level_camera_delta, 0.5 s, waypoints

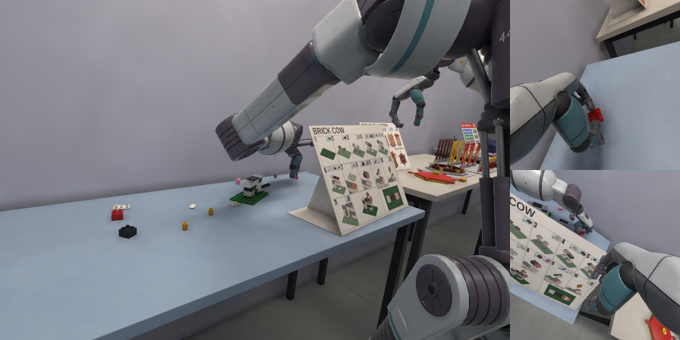R 583 56 1187, 14 98 -17, -64 22 74, 45, tips 21 26 153, 30 90 155, 5 91 154. L 213 363 1399, 0 100 0, -27 0 -96, 13, tips 25 -33 134, 26 -79 135, 9 -54 80. Base. Camera 394, 2 24 97, 100 -9 0

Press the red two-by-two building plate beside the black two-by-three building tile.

R499499499500500500501t500500500i500500500m500500500 L424466401499447500487t500496497i501507497m500499498
